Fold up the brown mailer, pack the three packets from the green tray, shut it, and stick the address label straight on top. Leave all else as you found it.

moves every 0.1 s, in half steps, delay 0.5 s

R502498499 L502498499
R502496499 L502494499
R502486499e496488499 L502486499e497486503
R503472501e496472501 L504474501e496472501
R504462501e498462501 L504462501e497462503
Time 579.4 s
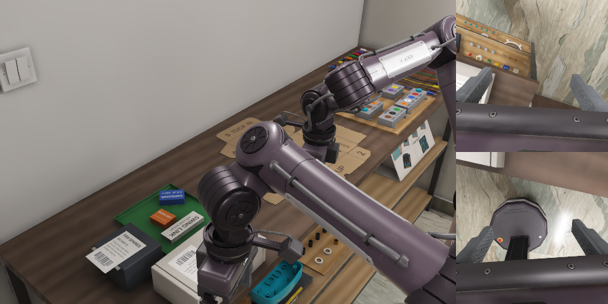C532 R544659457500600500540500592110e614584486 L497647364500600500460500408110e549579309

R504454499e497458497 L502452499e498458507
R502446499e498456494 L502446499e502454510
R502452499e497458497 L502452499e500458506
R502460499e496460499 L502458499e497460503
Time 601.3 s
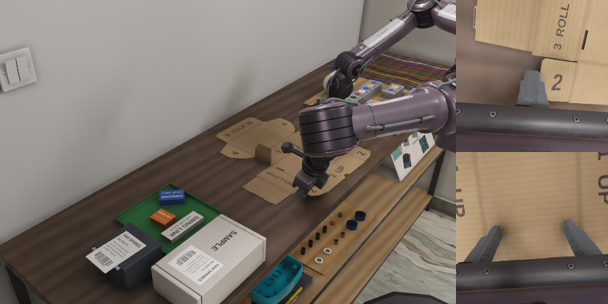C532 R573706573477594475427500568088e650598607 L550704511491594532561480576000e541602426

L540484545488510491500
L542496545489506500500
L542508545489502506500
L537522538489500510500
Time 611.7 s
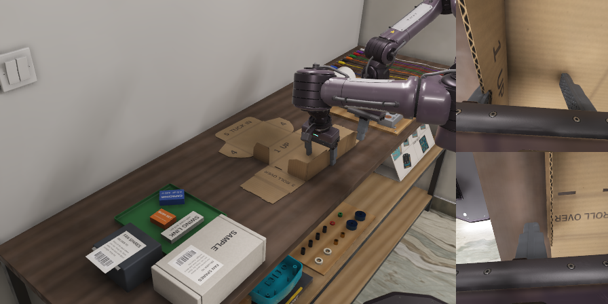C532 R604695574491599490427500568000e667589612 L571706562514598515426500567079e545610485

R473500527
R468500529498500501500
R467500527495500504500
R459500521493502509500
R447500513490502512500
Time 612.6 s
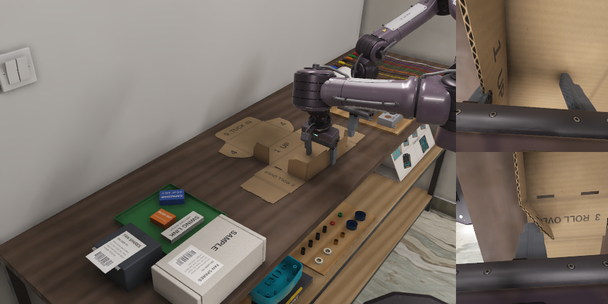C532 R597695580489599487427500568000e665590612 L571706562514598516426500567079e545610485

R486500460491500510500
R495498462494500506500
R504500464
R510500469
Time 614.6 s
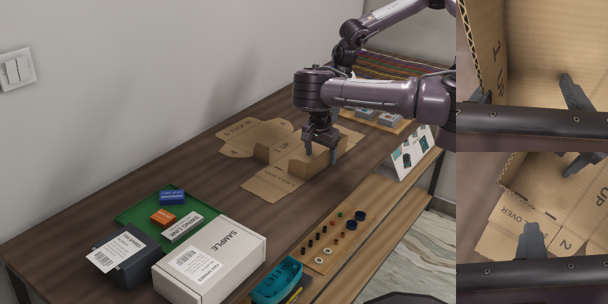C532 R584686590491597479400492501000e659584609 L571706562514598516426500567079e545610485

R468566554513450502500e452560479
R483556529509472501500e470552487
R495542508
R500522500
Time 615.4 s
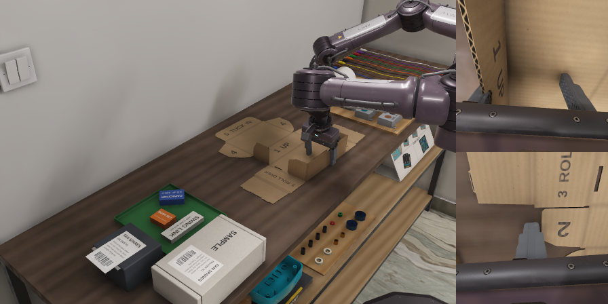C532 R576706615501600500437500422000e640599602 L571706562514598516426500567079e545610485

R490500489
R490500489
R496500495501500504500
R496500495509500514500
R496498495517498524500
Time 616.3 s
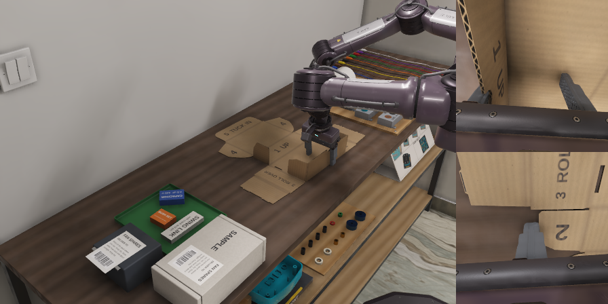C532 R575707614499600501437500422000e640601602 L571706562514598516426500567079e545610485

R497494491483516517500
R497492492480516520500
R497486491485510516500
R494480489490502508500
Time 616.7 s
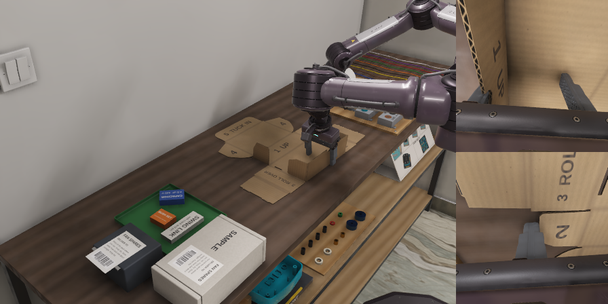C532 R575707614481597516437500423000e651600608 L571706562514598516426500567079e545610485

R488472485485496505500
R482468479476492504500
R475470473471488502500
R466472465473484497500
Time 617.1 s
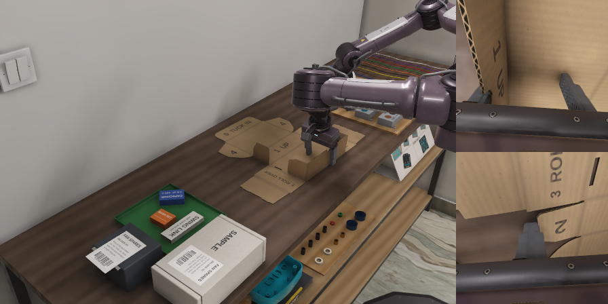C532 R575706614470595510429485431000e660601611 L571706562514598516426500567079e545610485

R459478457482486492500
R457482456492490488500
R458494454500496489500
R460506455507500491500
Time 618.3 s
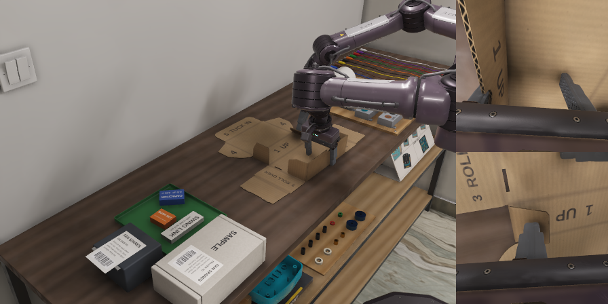C532 R557699595480597489433478429000e639601602 L571706562514598516426500567079e545610485

R502504499
hold
R503498501500500500540
R506470504499506498540
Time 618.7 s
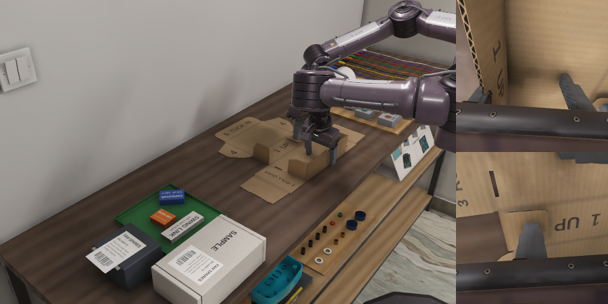C532 R555705593487599496432488427000e632602596 L571706562514598516426500567079e545610485

R510440509497516499540
R511440513497536499540
R514458514498558494540
R511468513497570492540
R511472513495570493540
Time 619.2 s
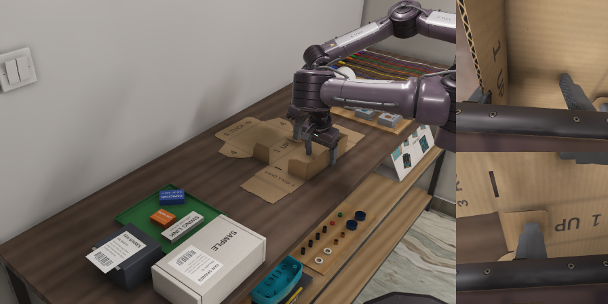C532 R555705593486599496433488427000e632602596 L571706562514598516426500567079e545610485

R512472515495570493540
R511474513497570492539e494494496
R510482509497570492500e488486490
R509490507497570492500e488490490
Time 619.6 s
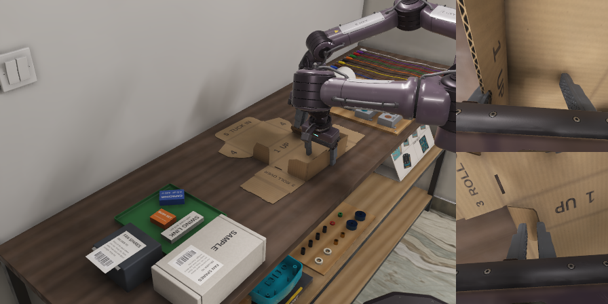C532 R557693596488599498415489449020e635597599 L571706562514598516426500567079e545610485

R509498507498570494500e488496490
R506504506496568495500e485494486
R504524505496556495500e483508487
R503546501499542496500e481526488
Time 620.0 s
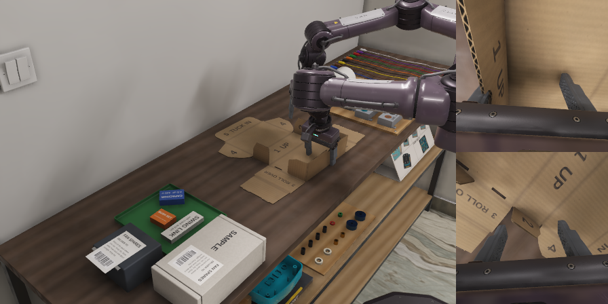C532 R560687599493600501400493501078e636597599 L571706562514598516426500567079e545610485

R503566501499524498500
R502572499
R502546499
hold
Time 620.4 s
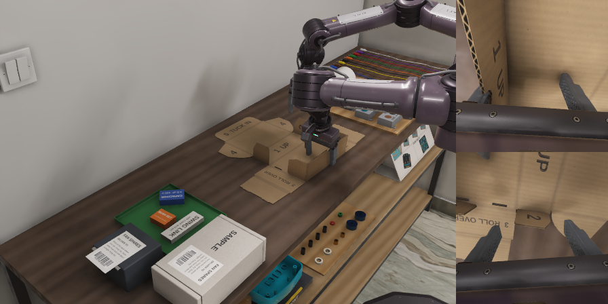C532 R562686600498600501415498552088e634595597 L571706562514598516426500567079e545610485

R500500500
hold
R502500499
R510496492
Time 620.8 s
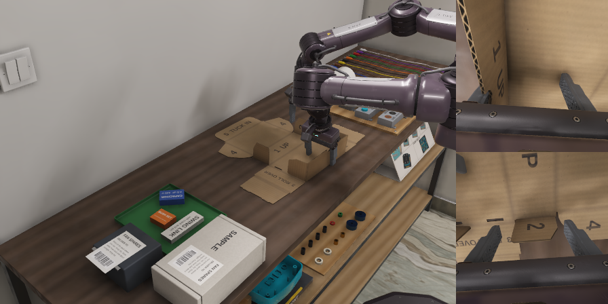C532 R562699600500600500427500569088e631602595 L571706562514598516426500567079e546609485

R515494484
R514490486
R513486489
R515486488
R516484486
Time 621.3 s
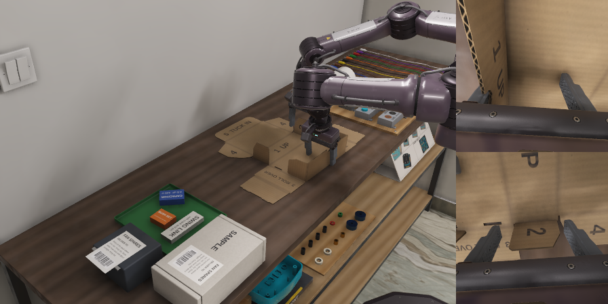C532 R562701600500600500427500568088e631603595 L571706562514598516426500567079e546609485

R519482482
R524482479
R529482475495498493500
R532482471492498490500e499480498
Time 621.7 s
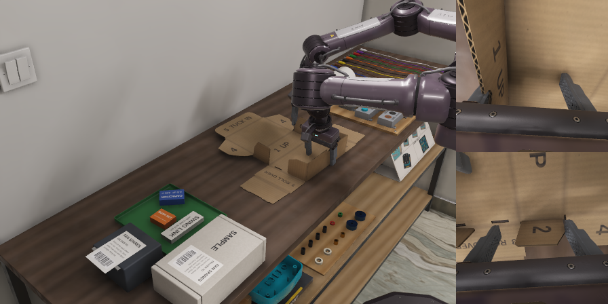C532 R564698598499600501427498568089e634601597 L571706562514598516426500567079e545609485

R535488468490500489500e496476495
R537494468490500489500
R537500468492500488500
R537506468492500490505
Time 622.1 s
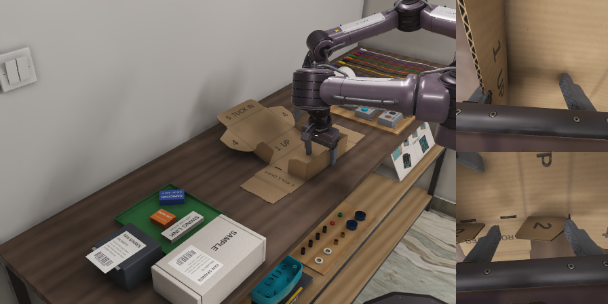C532 R566694596498600501427497568090e637598600 L571706562514598516426500567079e545609485

R536514470496500495500
R535522473499498498494
R527526480503498501500
R519528487503500503483
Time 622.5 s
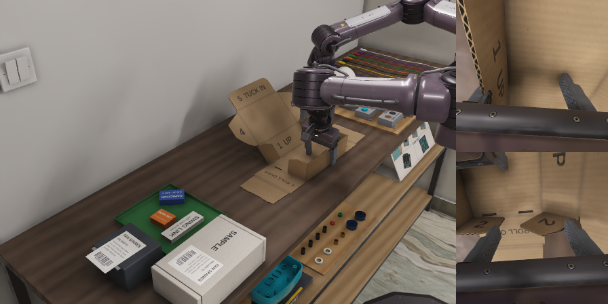C532 R572689591502600498427503568089e639593601 L571706562514598516426500567079e546609485

R512528492500500500500
R509524495496500495473
hold
R499516504
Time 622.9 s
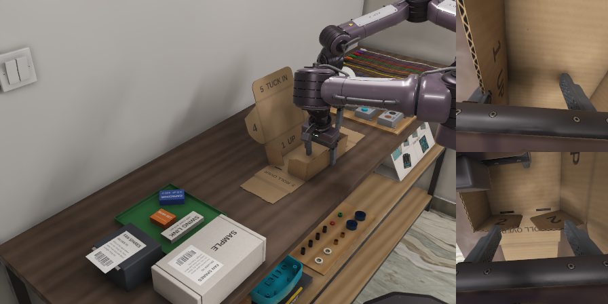C532 R578688585502600498427502568089e643593604 L571706562514598516426500567079e546609485

hold
hold
R499516504501500502503
hold
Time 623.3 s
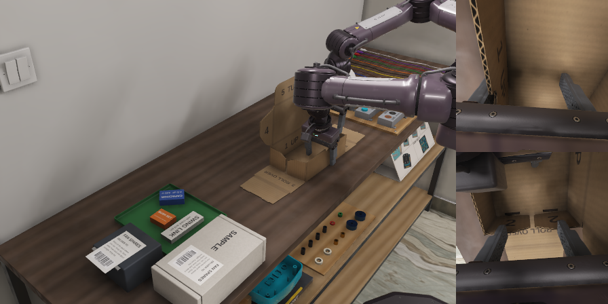C532 R580690583500600501427499568065e645594605 L571706562514598516426500567079e546609485

hold
hold
hold
hold
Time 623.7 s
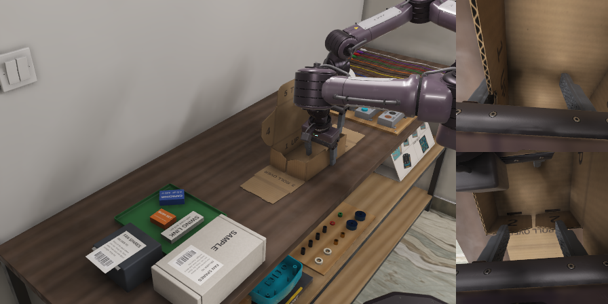C532 R580690583500600500427501568065e645594604 L571706562514598516426500567079e546609485

L504486488
L501450478
L487406475497506497500
L470390468498514501460
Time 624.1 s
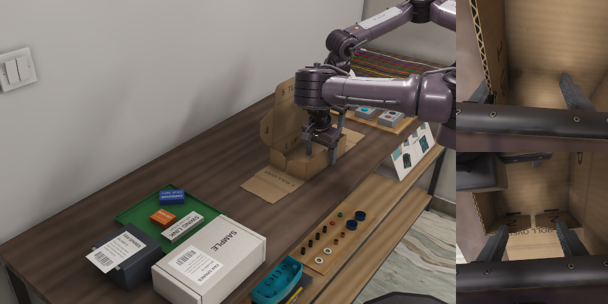C532 R580690583499600500427499568067e645594605 L571706562514598516426500567079e546609485

L447424458499538504460
L428468447500564506460e490452465
L422492443499576509500e494456472
L421498446500576513500
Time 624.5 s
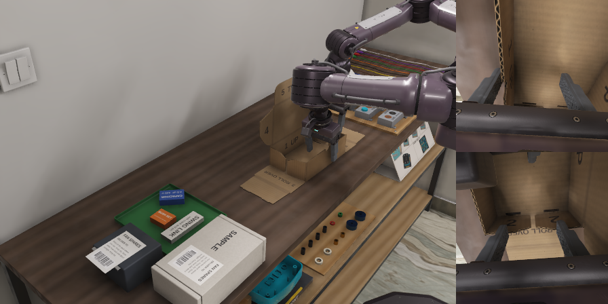C532 R580690583499600500427499568068e645594605 L571698559516598514426502568079e544607483

L423500445502576512460
L423500447502576510460
L423502447502576510460
L422502447502576512460
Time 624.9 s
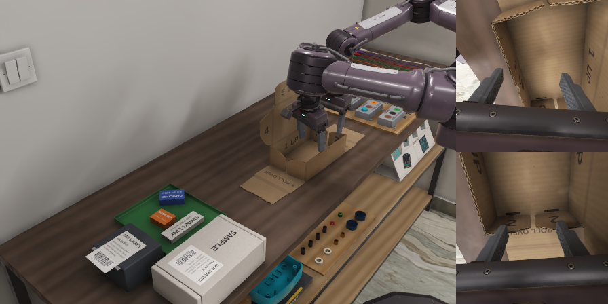C532 R580690583499600500427499568068e645594605 L558685549516598508455500589078e541594474

L421504446502576512500
L420512444500574513500
L421540439502558510500e489528464
L425568438500540506500e485556465
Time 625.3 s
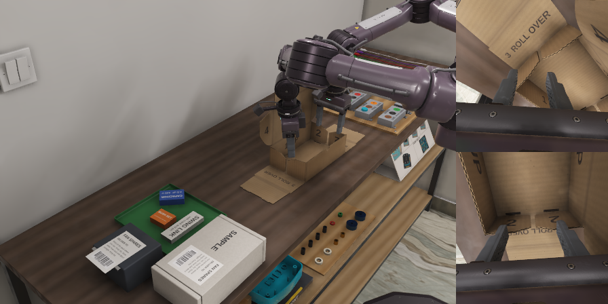C532 R580690583499600501427499568068e645594605 L541684536510599502512497599038e540588468

L442582446499520503500e489562474
L466574465
L486558484
L497542497
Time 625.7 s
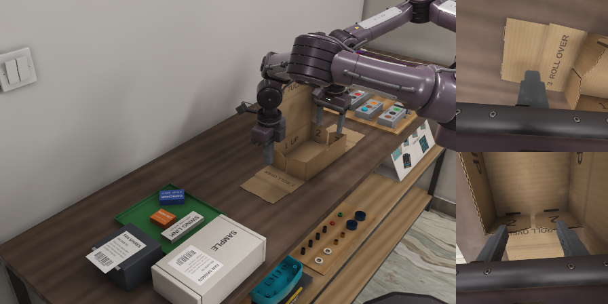C532 R580690583499600501427499568068e645594605 L523687524502600500563499577000e539583461

L501522504
hold
hold
L507502508
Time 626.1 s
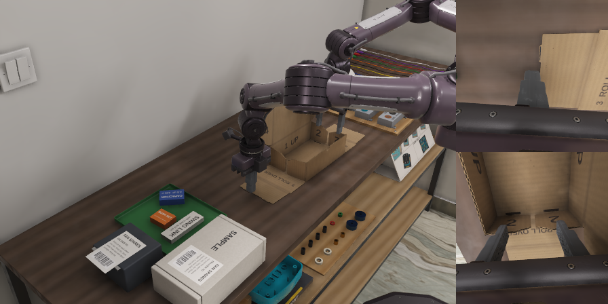C532 R580690583499600501427499568068e645594605 L512704513501600500573500569000e537595455

L514500514
L514500514502502499500
L506500506503502503500
L505500507509500507500
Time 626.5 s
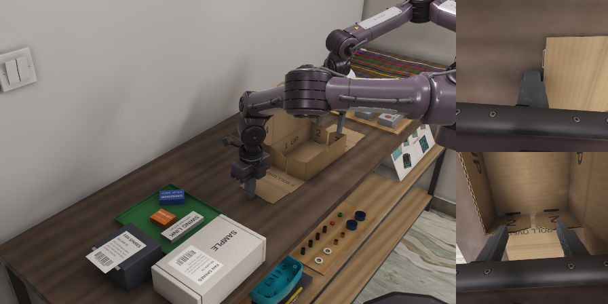C532 R580690583499600501427499568068e645594605 L512707513500600500573500569000e537598456

L504500505515500512500
L504498505518502515500
L505498507518502515500
L505500507520500514500
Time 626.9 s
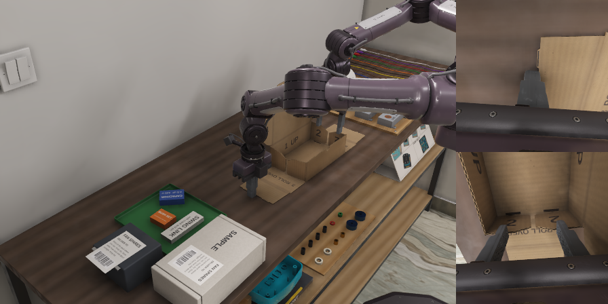C532 R580690583499600501427499568068e645594605 L513707514499600500573500568000e537598457

L506500506521500516500
L506500506519502517500e506522447
L506500506517500513500
L506498506518492502500
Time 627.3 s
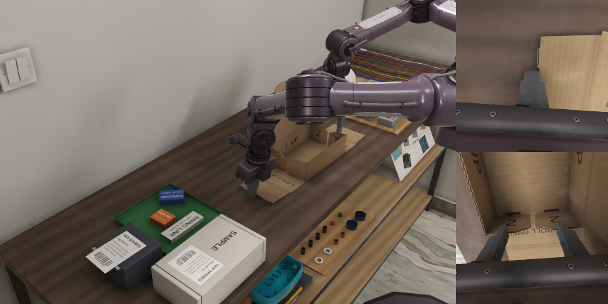C532 R580690583499600501427499568068e645594605 L513707514489599511573501568000e537598449

L508496505516486490500
L508494505519484482500
L508492504520484480500
L508486504514490486500
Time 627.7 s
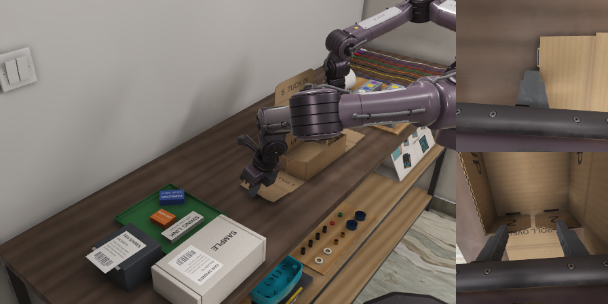C532 R580690583499600501427499568067e645594605 L513706514476594524573501569000e538600437

L508480505506498494500
L510472509512500492500
L511466513522500484500
L514458516527502480500
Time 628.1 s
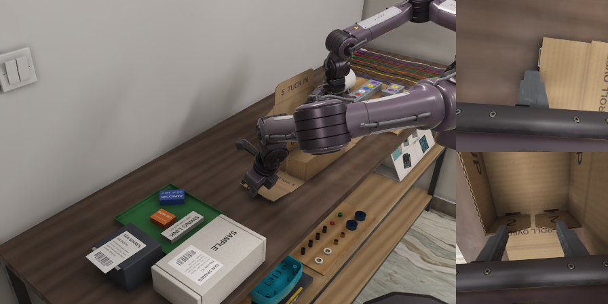C532 R580690583499600501427499568067e645594605 L513706515480592534564486575000e540602430

L518452519529502479500
L521448524527502482500
L525448529524504485515
L527456535518508485500
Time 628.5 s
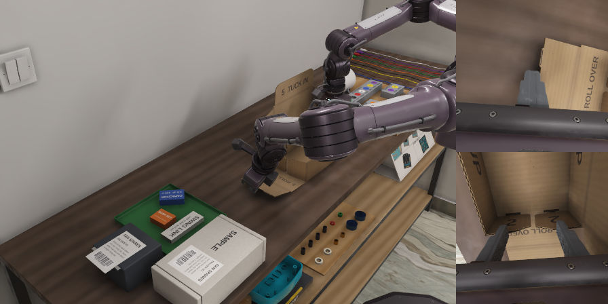C532 R580690583499600501427499568067e645594605 L514701515486590542560474576000e542602424

L531468538512510487538
L531480538509504495500
L532488537508498499540
L538496540507496502540
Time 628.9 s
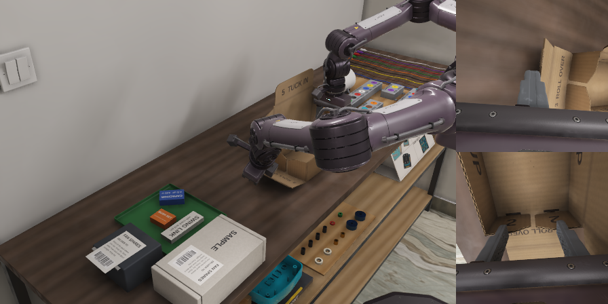C532 R580690583499600501427499568068e645594605 L518691519498580560556451567000e545602416

L541504543506498500538e487502524
L545510548506498498500
L548512551503498497511
L547514549503500497500
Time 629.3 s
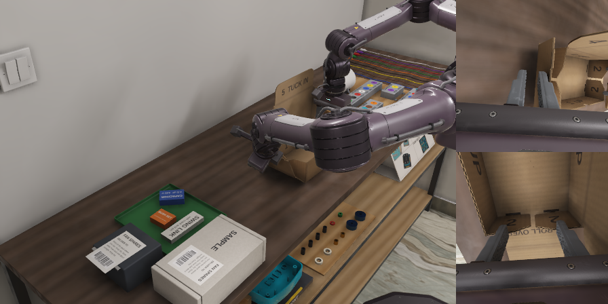C532 R580690583499600501427499568067e645594605 L524684527506574567555442560023e545602416

L544514546505502496500
L541510543
L534510535500500500494
L523512522490498512500
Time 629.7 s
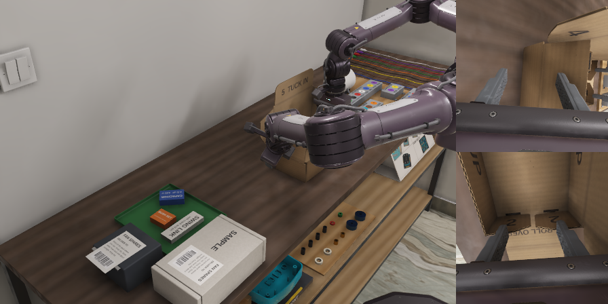C532 R580690583499600501427499568067e645594605 L533685536505571570553438558070e543603420

L510512509481498524488
L501514504476498528500
L505516507478498527493
L503520503479498529500e492488560
